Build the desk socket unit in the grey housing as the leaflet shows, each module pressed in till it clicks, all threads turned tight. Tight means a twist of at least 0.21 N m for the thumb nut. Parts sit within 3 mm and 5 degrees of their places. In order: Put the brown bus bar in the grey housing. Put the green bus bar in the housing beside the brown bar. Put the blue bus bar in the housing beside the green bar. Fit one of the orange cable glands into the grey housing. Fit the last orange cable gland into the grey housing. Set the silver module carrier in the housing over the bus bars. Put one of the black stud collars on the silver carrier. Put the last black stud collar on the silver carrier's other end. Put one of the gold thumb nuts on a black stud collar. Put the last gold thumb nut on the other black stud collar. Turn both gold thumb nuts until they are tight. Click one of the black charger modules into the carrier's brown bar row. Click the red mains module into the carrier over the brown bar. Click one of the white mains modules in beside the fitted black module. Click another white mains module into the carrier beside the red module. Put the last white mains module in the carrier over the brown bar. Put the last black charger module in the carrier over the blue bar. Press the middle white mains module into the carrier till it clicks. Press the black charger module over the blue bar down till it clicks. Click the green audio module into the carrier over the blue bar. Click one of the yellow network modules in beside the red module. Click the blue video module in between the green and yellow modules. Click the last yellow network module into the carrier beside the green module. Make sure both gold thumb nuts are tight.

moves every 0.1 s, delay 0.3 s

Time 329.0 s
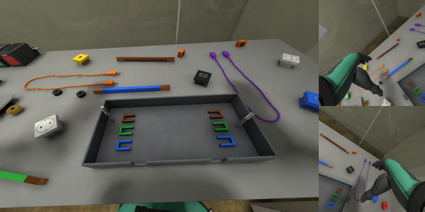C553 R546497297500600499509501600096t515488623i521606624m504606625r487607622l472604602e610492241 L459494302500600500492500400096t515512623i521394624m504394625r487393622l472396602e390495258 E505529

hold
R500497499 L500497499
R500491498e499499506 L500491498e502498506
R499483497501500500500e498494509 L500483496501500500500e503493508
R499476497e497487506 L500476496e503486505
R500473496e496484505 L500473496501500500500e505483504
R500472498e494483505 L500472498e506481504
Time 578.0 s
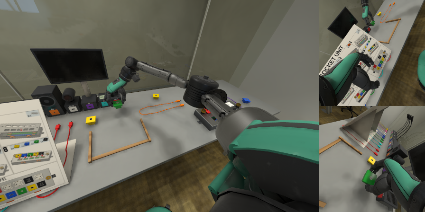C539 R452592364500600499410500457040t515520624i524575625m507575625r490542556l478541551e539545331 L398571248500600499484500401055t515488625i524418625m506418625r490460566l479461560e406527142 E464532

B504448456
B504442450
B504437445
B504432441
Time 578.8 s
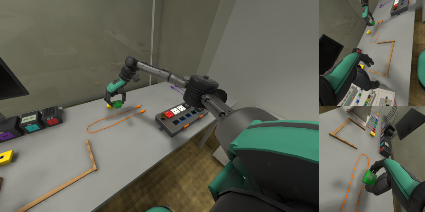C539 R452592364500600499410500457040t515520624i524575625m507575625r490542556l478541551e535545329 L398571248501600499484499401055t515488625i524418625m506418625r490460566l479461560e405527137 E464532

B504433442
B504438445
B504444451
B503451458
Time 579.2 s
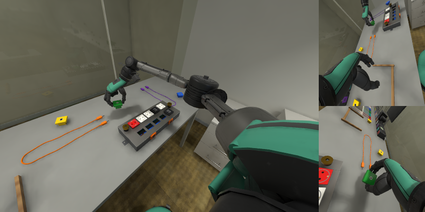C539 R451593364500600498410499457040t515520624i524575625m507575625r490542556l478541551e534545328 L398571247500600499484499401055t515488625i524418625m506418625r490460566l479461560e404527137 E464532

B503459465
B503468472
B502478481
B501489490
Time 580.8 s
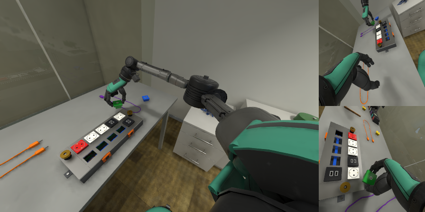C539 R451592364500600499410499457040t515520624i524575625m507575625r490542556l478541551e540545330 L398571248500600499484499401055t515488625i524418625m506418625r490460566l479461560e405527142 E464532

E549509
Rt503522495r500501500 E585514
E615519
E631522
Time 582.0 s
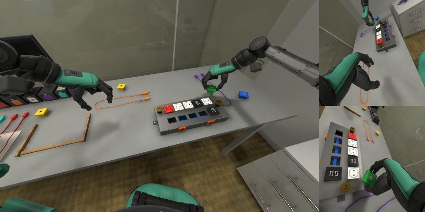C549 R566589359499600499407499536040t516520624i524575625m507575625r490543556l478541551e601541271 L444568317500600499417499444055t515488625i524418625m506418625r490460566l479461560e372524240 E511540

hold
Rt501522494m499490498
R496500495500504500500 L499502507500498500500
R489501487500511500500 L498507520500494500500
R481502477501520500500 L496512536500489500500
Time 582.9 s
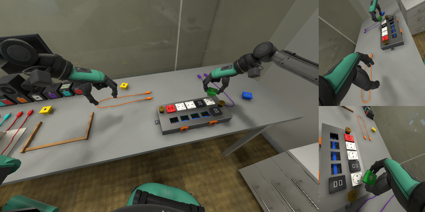C549 R562590351500600500416500555040t516521624i524575625m506575625r490543556l478541551e608542263 L444571328500600499423499437055t515488625i524418625m506418625r490460566l479461560e373526247 E512540

R463505459500533501500e505504490 L493521561501481500500
R466508461501532501500 L493522564501481501500
R475511472501525501500 L493522566501481501500
R485513484501515501500 L493523565501480501500e528519541
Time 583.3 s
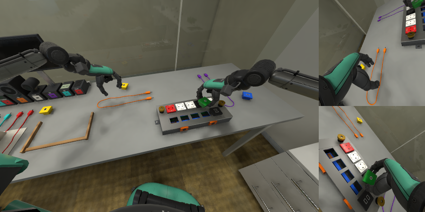C549 R548592335500600501450499586040t516521624i524575625m506575625r490543556l478541551e617539251 L442580352500600498440499420055t515488625i524418625m506418625r490460566l479461560e376534264 E512540

R494509494500507500500 L493524564502480501500e532516540
R498504498 L494524559502482501500e533513535
L496523543502487500500e528512526
L497521525502492500500
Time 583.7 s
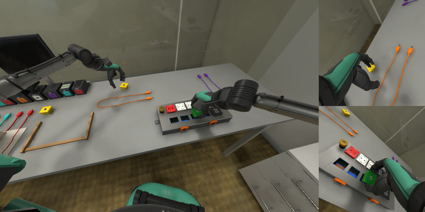C549 R539596324499600502478498597040t516521624i524575625m506575625r490543556l478541551e617543251 L439589378500600498464498407055t515488625i524418625m506418625r490460566l479461560e386542281 E512540

Rt500522495 L498513511
hold
hold
hold
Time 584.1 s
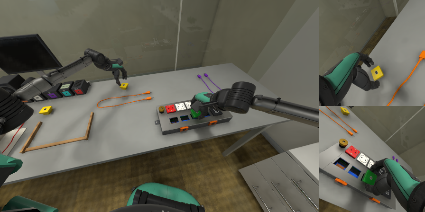C549 R539597324499600502479498598040t516521624i524575625m506575625r490543556l478541551e616544251 L437599393501600499479499402055t515488625i524418625m506418625r490460566l479461560e398548292 E512540

hold
hold
hold
R501500499
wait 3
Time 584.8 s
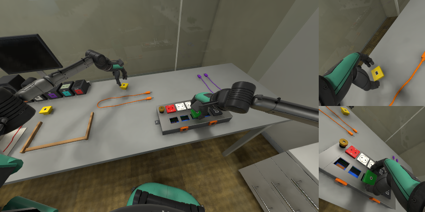C549 R539597324499600502478498598040t514521624i524575625m506575626r490543556l478541551e616544252 L437599394500600500480500402055t515488625i524418625m506418625r490460566l479461560e398548292 E512540

R498500501498502499500
R496500502497503498500
R497503502t503522495m500489497
R499507501499501499500
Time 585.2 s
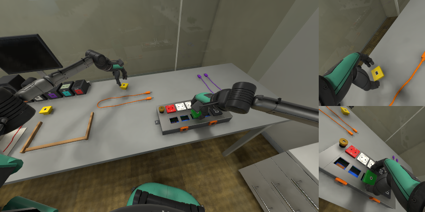C549 R539597324500600502479498598040t514521624i524575625m506575626r490543556l478541551e617544251 L437599394500600500480500402055t515488625i524418625m506418625r490460566l479461560e398548292 E512540

R500509500
R500508500
R500505499
hold
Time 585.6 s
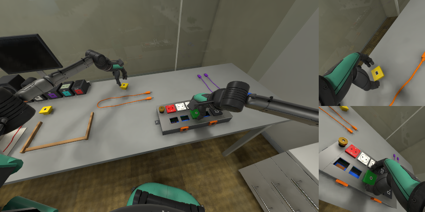C549 R539599325502600499482502598040t515521624i524575625m506575625r490543556l478541551e615545254 L437599394500600500480500402055t515488625i524418625m506418625r490460566l479461560e398548292 E512540

hold
R500500500t502517497i499491499m500492498 L499508503499499501500
R500501500t501506499i500497499m500497499 L498517505
Rt500499500i500501500m500501500 L499520504500499500500
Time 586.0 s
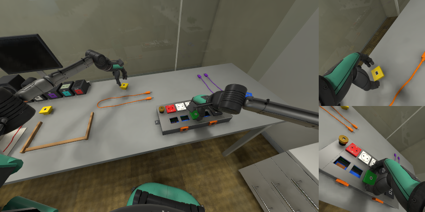C549 R539601325502600499481502598040t515521624i524575625m506575625r490543556l478541551e615546254 L437599394500600500480500402055t515488625i524418625m506418625r490460566l479461560e398548292 E512540

Rt500499500m500501500 L499517502500499500500
Rt500499500i500502500m500502500 L500512500
Rt500498500i500503500m500503500 L500508500t500497500i500503500m500503500
R500499500t500497500i500504500m500505500 L500505500t500492500i500508500m500509500
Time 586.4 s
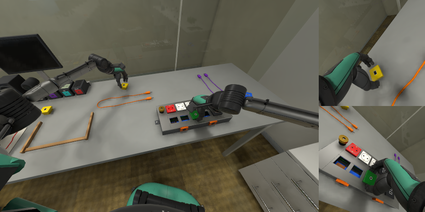C549 R538601325502600499481501598043t515519625i524576625m506576625r490543556l478541551e614546254 L436605395500600499481499402055t515488625i524418625m506418625r490460566l479461560e400550293 E512540

R500497500i500504500m500505500 Lt500494499i500503500m500503499r500500499
R500489500m500505501 Lt502474494i499513498m500512496r500499498l500500498
R501483498i500499500m500504501 L500500500t505454482i498524494m500522492r500500497
R504486485500500503500t500499500m500499500r500498502l500499502 Lt508443468i497533489m499531487r500500497l501500497
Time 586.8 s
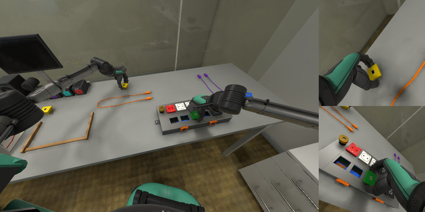C549 R538601325502600499482502598048t515516625i524580626m506578625r490543556l478541551e614546254 L436608396500600499481499402045t515484625i524423625m506424626r490460566l479461560e401551294 E512540

R507495473499500505500r500499504l500498505 Lt507445469r500500497
R505504477m500497500r500497505l500499504 Lt508443467i497533488m499532486r500500497l501499498
R502510490499500502500m500498500r500499506e504500492 L500498499t507444469m500531487r500500497l500500498
R500516499l501500502 L500492500t506448473i497529491m501527489r500500497l500500498
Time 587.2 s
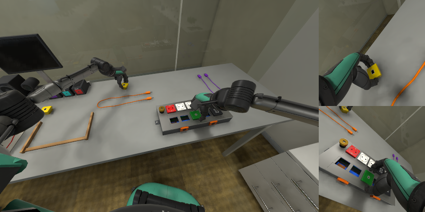C549 R540596321499600499482501598051t515515625i524580626m506581626r490542557l478541552e616544252 L436609396500600499481499402038t515478624i524425625m505426624r490460563l479461557e401552294 E512540

R500519501r500501503 L500484501t505453479i496524493m504523492r500500497l500500498
R500521498m500502501r500500502l500500502 L500479501t502459484i496520495m506519494l500499498
R501522497m500504502l500500502 L501480501t500467489i497516496m502516495r500499497l500499498
R501522497m500505502 L501488502t499475493i497512498m501512497l500499498
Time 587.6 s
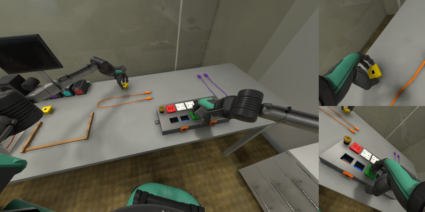C549 R540598318496600500481500598047t515515625i524577625m506576624r490540564l478540556e619544247 L437606396500600499481499402038t516480624i525427625m502427624r491460560l479460554e401551294 E512540

R501522498 Lt499484497i497508499m501508498r500499497l500499498
Ri500503502m500506503l500500501 Lt499491499i498505500m502505499l500499498
Ri500504502m501507503 Lt500489498i498506499m501507498r499499499
R502522497m501508504 Lt501480495i499509498m500510497r499498500
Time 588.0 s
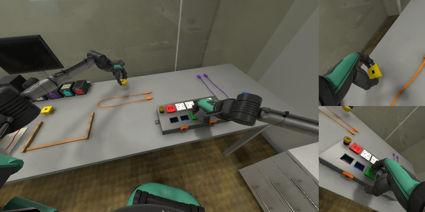C548 R540599319495600503482496598047t515515625i524577624m506576623r490540565l478540558e619545247 L437600396500600499481499402039t515480624i525426625m505425625r491459557l479459552e400549295 E512540

Ri501505502m501509504 Lt503468490i498514496m500515495r499498501l500500501
Rm501510504 Lt505455481i497522493m499522491
Ri501505502l501499500 Lt507446473i497528491m499528488
Ri501506502m501511504 L501502504t508446472i497529490
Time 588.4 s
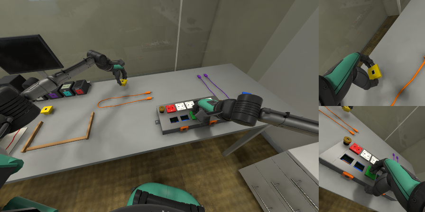C548 R540599319495600504481495598047t515515625i523577625m506576624r490540565l478540559e619546247 L437600396500600499481499402040t514481624i524426625m506426625r490458555l478458550e400549295 E512540

L501503505t507448474
Ri501506501m501512504 L501503506t506453479i497525493m498525491r500500499
L501503505t505460484i498521494m498521493l500500499
Rm502512503 Lt504467489i499517496m499517495r500499499
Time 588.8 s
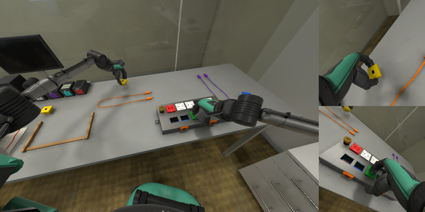C548 R540599319495600504482495598048t515515625i523578626m506576625r490540565l479539559e619546247 L437600396500600499481499402038t514479624i523427625m507426625r490457556l478458551e401549295 E512540

Lt503475493i499513497m500513496r500499498l500499499
Ri501506501m502513504 L501502503t502484497i499509499m500509498
R501513499m502514504 L507500497500503500500t501490498i499506499m500506499r500500499
R501499500493500497500i501507500 L516498488500507500500t501488498m500507498r500500501l501501500
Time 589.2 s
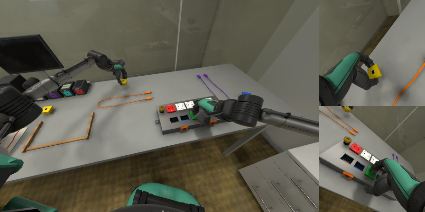C548 R540599318495600504482495598048t515515625i524578626m506577625r490540565l479539559e620545247 L437600397500600499481499402039t515480624i523426625m506425625r490457555l478458550e401550296 E512540

R510483507494502497500m501513503 L527495476500512500500t502481496i499509498m500510497l501501501
R524469516497505497500t500498500i500502499m501514502 L536491466500515500500t502476495i499511498m500512497e486494489
R541470523499508498500t500497499i499499499m499499498 L543488458500518500500t502476494i499511498e487493490
R553483527499510499500t500497500i499498500m499492498r500500501l500500501e507487488 L545487455500519500500e491494492
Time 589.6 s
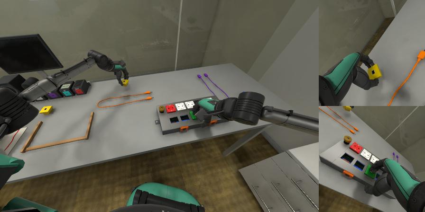C549 R541597317498600501482499598055t515515625i525583626m508585628r490540565l479539559e619545246 L441599392500600500475500403040t515481624i523426625m506426625r490457555l478458550e399549293 E512540

R559497532499511500500i499498500m499491498e505492489 L546489455500520500500
R560503534500512500500 L546489457500520500500
R560507533500512499500i500499500 L546490457499520500500
R560506533500512499500 L545488456499519500500
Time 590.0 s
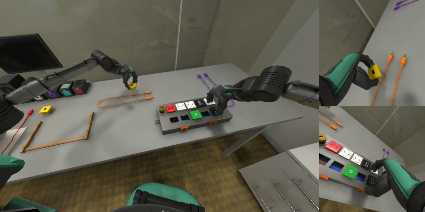C549 R558588327499600499494501600058t515512624i524583625m507586626r490540566l479539559e621540243 L458594376499600501452500412040t515481624i523426625m506426626r490456556l478458551e394547289 E512540

R559505533501512500500 L545488456500519500500
R559505533501512500500 L546488456500520500500
R560505533501512499500 L546488456500520500500
R560506534500512499500e492500519 L545489457500520499500e513500512
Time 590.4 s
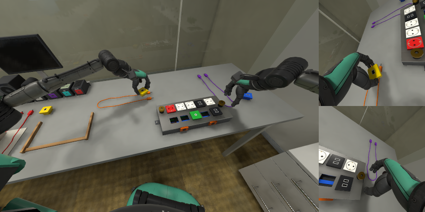C549 R583591341499600498511502599056t515511625i524582626m507583626r490540566l479539560e622539241 L476590358499600501430500429040t515480624i523426625m506426626r490456556l478458551e393547288 E512540

R558507533500512499500e489500523 L545492456500519499500
R557507532501512499500e486502526 L545495456500519500500
R545512525501510499500 L543505458499519500500
R530516517501507499500 L539516462499517500500
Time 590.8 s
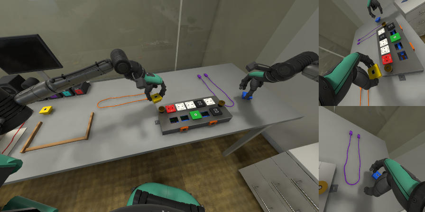C549 R607593354499600498527502596056t515511625i524582626m507583626r490540566l479539560e619540247 L495585340499600503413501451040t515480624i523426625m506426626r490456556l478458551e397548292 E512540

R514514509 L527525473500512499500
R505506504 L513526486500506499500
L503519496
L500509499
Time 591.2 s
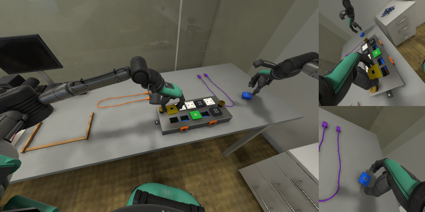C549 R623598363499600498539502592056t515511625i524582626m507583626r490540566l479539560e614541256 L512589324500600502403500474040t515480624i523426625m506426626r490456556l478458551e406551298 E512540

hold
hold
hold
hold
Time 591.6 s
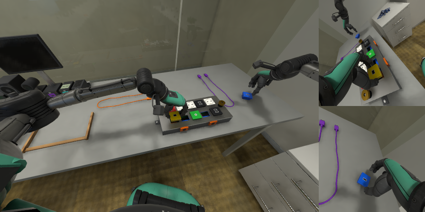C549 R624599364499600499539501592056t515511625i524582626m507583626r490540566l479539560e613542257 L514595322500600502403501477040t515480624i523426625m506426626r490456556l478458551e408555298 E512540

L500499499
L500498498
L499498497
hold
hold
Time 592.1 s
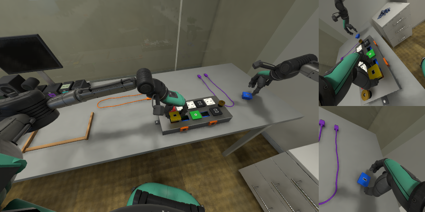C549 R624599364499600499539501592056t515511625i524582626m507583626r490540566l479539560e613542257 L514595322500600502403501477040t515480624i523426625m506426626r490456556l478458551e408555298 E512540

hold
L500502501501500500500
L500505501502501500500
L500508500
L499509500
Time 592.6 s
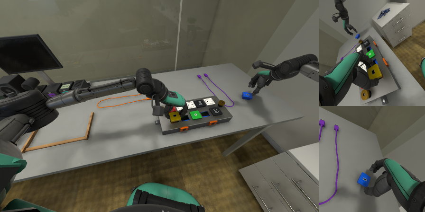C549 R624599364499600499539501592056t515511625i524582626m507583626r490540566l479539560e613542257 L514595321500600502403501477040t515480624i523426625m506426626r490456556l478458551e408554298 E512540

L499509500
L500508500
L500505499
L500502499
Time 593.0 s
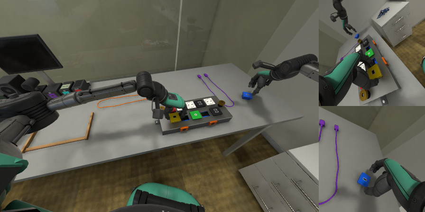C549 R624599364499600499539501592056t515511625i524582626m507583626r490540566l479539560e613542257 L514598321500600504402501478040t515480624i523426625m506426626r490456556l478458551e408556297 E512540

hold
hold
R499511501 L500500500t501488498i500506499m500506498
R498521502500501500500 L500501500t500499500i500501500m500501500
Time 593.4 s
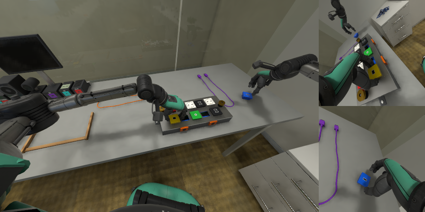C549 R624599364499600499539501592056t515511625i524582626m507583626r490540566l479539560e613542257 L513600321500600504402501478040t515480624i523426625m506426626r490456556l478458551e408556297 E512540

R498524502 Lt500501500i500499500m500499500
R500517501 Lt500501500i500498500m500498500
R500512499 Lt500502500i500498500m500498500
R499508499t500502500i500497500m500496500 Lt500502500i500497500m500497500
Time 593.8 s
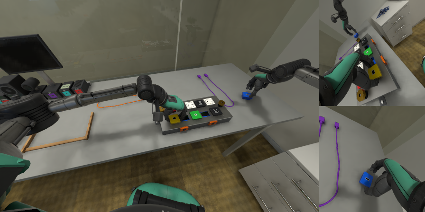C549 R623604365499600499539501592056t515511625i524582626m507583626r490540566l479539560e612544258 L514601322500600504402501478042t515482625i524425626m506425626r490456556l478458551e408557297 E512540

R500504500t500508500i500492500m500491500 L500499500t500504500i500497500m500497500
R500502500t500511500i500490500m500489500 L500496500i500498500
Rt501516498i499492499m499492498r500500499l500500499 L500489500t500502500r500501502l500501501
Rt504537488i498482495m499483493r500500497l500500498 L498483499r500502506l501502505
